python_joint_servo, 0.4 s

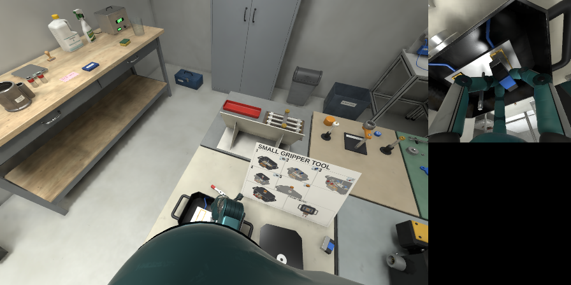R joints 30 -15 117 17 -79 158, 289 -80 81, -18 13 -97, -98 7 19, 13, tips 0 -8 144, 25 14 152, -7 4 145. Torso joints 801. Base. Head -12 52. Camera 103 -16 889, 60 -13 -79, -21 -98 0
arm.servo_j([0.520, -0.256, 2.048, 0.297, -1.373, 2.750])
arm.gripper.move(0.013)
arm.move_thumb(0.000, -0.008, 0.144)
arm.move_index(0.025, 0.014, 0.152)
arm.move_middle(-0.007, 0.004, 0.145)
torso.move(0.801)
base.move(0.000, 0.000, 0.000)
head.move(-0.210, 0.907)

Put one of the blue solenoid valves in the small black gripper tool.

arm.servo_j([0.529, -0.256, 2.048, 0.297, -1.373, 2.750])
arm.gripper.move(0.000)
arm.move_thumb(0.000, 0.003, 0.137)
arm.move_index(-0.014, -0.008, 0.125)
arm.move_middle(0.011, -0.007, 0.129)
head.move(-0.213, 0.909)
